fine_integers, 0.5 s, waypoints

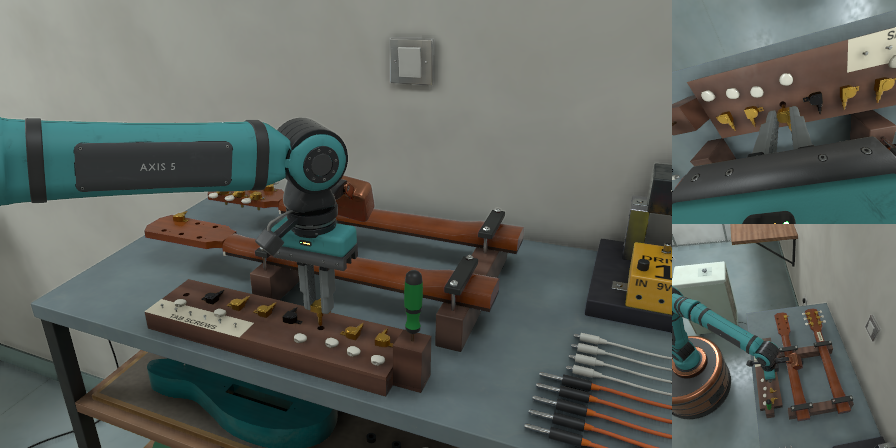R 611 -504 77, 0 0 -100, 6 100 0, 18. Base. Camera -72 -845 555, 83 37 -42, 39 -92 -4
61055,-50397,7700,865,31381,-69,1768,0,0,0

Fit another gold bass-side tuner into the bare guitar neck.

64301,-44012,16734,861,31380,-83,0,-20,-4,0
